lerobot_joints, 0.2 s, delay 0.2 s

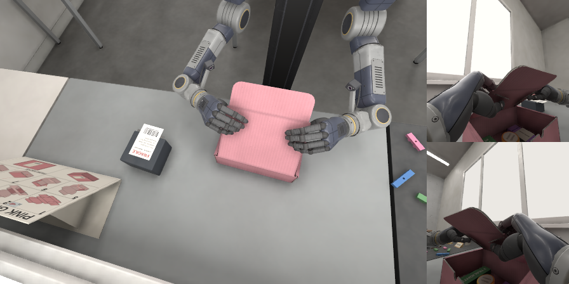R joints -7 0 26 75 106 -79 -75, 444 -85 151, 21 92 -33, 61 14 78, 6, tips 17 32 123, 25 54 124, 7 52 124, -8 50 117, -24 50 108. L joints 40 -3 -27 78 107 -72 -77, 444 49 148, 24 -92 -32, -62 11 -77, 7, tips 15 -35 123, 19 -57 124, 5 -57 125, -12 -57 121, -28 -55 109. Torso joints 658. Base. Camera 713 -28 682, -34 -21 -92, -28 95 -11
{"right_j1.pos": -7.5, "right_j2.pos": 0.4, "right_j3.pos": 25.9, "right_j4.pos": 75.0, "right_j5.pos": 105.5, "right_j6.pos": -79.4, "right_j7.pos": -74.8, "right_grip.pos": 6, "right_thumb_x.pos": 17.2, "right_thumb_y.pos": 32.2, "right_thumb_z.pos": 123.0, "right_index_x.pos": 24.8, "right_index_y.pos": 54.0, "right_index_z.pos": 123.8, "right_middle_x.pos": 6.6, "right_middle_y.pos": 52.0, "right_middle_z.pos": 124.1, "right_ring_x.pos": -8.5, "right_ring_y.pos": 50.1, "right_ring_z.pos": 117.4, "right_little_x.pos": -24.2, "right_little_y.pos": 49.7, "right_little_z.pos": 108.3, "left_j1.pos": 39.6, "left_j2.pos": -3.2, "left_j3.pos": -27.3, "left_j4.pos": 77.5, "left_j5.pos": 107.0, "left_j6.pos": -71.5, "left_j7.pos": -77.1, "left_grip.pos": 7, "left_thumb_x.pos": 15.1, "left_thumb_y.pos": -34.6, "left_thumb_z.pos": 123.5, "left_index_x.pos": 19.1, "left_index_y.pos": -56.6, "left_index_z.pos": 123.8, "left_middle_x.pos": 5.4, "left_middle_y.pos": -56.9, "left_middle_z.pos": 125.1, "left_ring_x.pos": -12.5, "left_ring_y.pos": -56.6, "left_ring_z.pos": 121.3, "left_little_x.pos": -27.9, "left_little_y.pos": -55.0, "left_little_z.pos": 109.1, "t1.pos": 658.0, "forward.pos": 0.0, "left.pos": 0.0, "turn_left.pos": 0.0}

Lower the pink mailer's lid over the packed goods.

{"right_j1.pos": -7.7, "right_j2.pos": -0.3, "right_j3.pos": 25.6, "right_j4.pos": 75.5, "right_j5.pos": 105.7, "right_j6.pos": -78.7, "right_j7.pos": -74.1, "right_grip.pos": 0, "right_thumb_x.pos": 16.9, "right_thumb_y.pos": 57.9, "right_thumb_z.pos": 112.3, "right_index_x.pos": 24.4, "right_index_y.pos": 52.7, "right_index_z.pos": 123.3, "right_middle_x.pos": 5.2, "right_middle_y.pos": 41.4, "right_middle_z.pos": 118.3, "right_ring_x.pos": -10.3, "right_ring_y.pos": 37.3, "right_ring_z.pos": 110.5, "right_little_x.pos": -23.7, "right_little_y.pos": 50.0, "right_little_z.pos": 108.8, "left_j1.pos": 43.1, "left_j2.pos": -1.6, "left_j3.pos": -22.1, "left_j4.pos": 77.3, "left_j5.pos": 104.6, "left_j6.pos": -79.3, "left_j7.pos": -73.1, "left_grip.pos": 22, "left_thumb_x.pos": 15.1, "left_thumb_y.pos": -27.9, "left_thumb_z.pos": 123.7, "left_index_x.pos": 20.0, "left_index_y.pos": -64.8, "left_index_z.pos": 124.7, "left_middle_x.pos": 4.4, "left_middle_y.pos": -65.0, "left_middle_z.pos": 125.1, "left_ring_x.pos": -12.5, "left_ring_y.pos": -65.4, "left_ring_z.pos": 121.3, "left_little_x.pos": -27.8, "left_little_y.pos": -65.6, "left_little_z.pos": 109.1, "t1.pos": 657.9, "forward.pos": 0.0, "left.pos": 0.1, "turn_left.pos": 0.0}
